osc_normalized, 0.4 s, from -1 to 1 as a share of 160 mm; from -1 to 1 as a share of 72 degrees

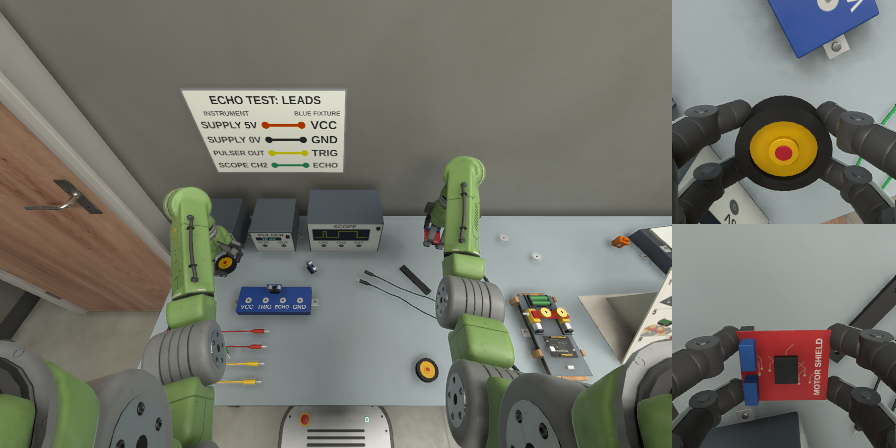R 587 -300 932, 0 1 -100, -97 24 0, 47, tips 18 -31 146, 18 32 146, -18 32 147, -18 -31 146. L 493 322 922, 0 0 -100, -86 50 0, 36, tips 19 26 146, 18 -27 146, -18 -27 146, -18 27 146. Base. Head 0 52. Camera 110 0 1598, 62 0 -79, 0 -100 0

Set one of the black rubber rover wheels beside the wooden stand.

[-0.054, 0.002, 0.087, -0.001, 0.002, 0.149, 0.48, 0.000, 0.000, 0.000, 0.000, 0.000, 0.000, 0.000, 0.000, 0.000, 0.000, 0.000, 0.000, 0.000, 0.000, 0.000, 0.000, 0.000, 0.000, 0.66, 0.000, 0.000, 0.000, 0.000, 0.000, 0.000, 0.000, 0.000, 0.000, 0.000, 0.000, 0.000, 0.000, 0.000, 0.000, 0.000, 0.000]
